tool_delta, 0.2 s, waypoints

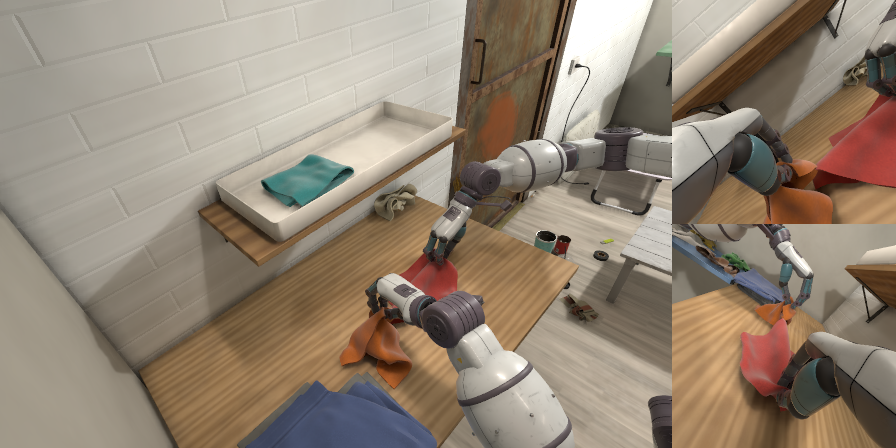R 229 784 808, -13 99 -5, -82 -14 -56, 1, tips 21 50 152, 28 71 154, 5 71 154. L 40 726 583, -29 92 27, 54 39 -75, 0, tips 22 -51 151, 31 -70 154, 6 -72 155. Base. Camera 844, -7 61 79, 99 11 0

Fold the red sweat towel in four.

R499490497500500501499t505527488i501481492m501490496 L502501507499501499500t503474488i498521491m501512494 B500500500
